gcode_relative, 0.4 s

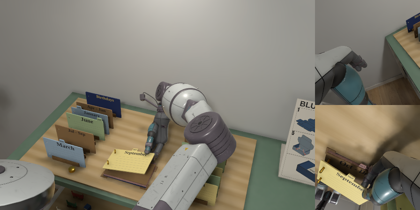R 683 -192 81, -99 14 -3, 1 -16 -99, 0, tips 21 49 153, 33 68 154, 9 67 154. L 631 493 243, 0 0 -100, -100 0 0, 119, tips 21 13 152, 30 -130 154, 6 -130 154. Base. Camera -190 -407 985, 78 16 -61, 21 -98 1

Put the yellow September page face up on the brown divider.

T1 G91 G1 X0.1 Y-0.6 Z-11.5
T1 M100 (thumb) -0.3 -14.4 4.8
T1 M100 (index) 1.3 7.9 2.6
T1 M100 (middle) 1.0 7.2 2.6
